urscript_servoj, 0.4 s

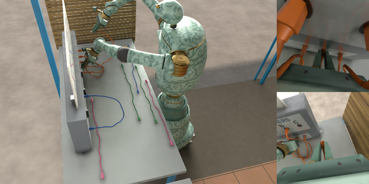R joints 134 57 -121 110 -117 61 -150, 590 -278 235, 63 12 -77, 19 -98 0, 12. L joints 102 -14 -117 51 -133 75 -112, 664 -59 84, 63 12 -77, 19 -98 0, 12. Torso joints 297. Base. Camera 386 1255 1157, -6 -70 -71, -100 5 3
servoj([2.3364, 1.0022, -2.1193, 1.9143, -2.0495, 1.0703, -2.6248]) # right
rq_move(228) # right
servoj([1.7860, -0.2392, -2.0472, 0.8977, -2.3166, 1.3078, -1.9510]) # left
rq_move(228) # left
set_torso([0.297])
set_base([0.000, 0.000, 0.0000])

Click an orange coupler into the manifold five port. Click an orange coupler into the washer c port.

servoj([2.3373, 1.0022, -2.1191, 1.9154, -2.0495, 1.0715, -2.6246]) # right
rq_move(254) # right
servoj([1.8201, -0.2212, -2.0187, 0.9643, -2.3272, 1.3636, -1.9554]) # left
rq_move(193) # left
set_base([-0.001, 0.000, 0.0000])
